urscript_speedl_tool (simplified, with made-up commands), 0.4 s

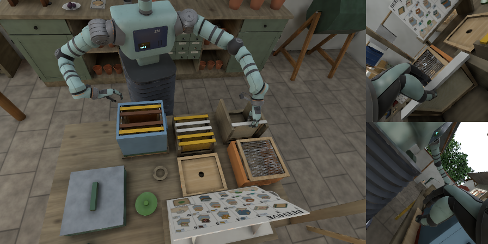R -316 817 704, 46 88 12, 85 -48 22, 30, tips 12 17 105, 18 60 105, 4 60 106. L 443 800 564, -1 100 0, -17 0 98, 18, tips 13 -23 105, 18 -53 106, 4 -54 105. Base. Camera 985, 7 82 57, 100 -8 0

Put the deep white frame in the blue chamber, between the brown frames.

right: speedl(in_tool([0.000, 0.000, 0.000, 0.00, 0.00, 0.00]), a=5)
right: rq_move(158)
right: set_thumb([0.000, 0.000, 0.000])
right: set_index([0.000, 0.000, 0.000])
right: set_middle([0.000, 0.000, 0.000])
left: speedl(in_tool([0.000, -0.001, -0.013, 0.00, 0.00, 0.00]), a=5)
left: rq_move(254)
left: set_thumb([0.005, -0.036, -0.012])
left: set_index([-0.002, 0.017, -0.009])
left: set_middle([0.000, 0.011, -0.004])
set_base([0.000, 0.000, 0.000])
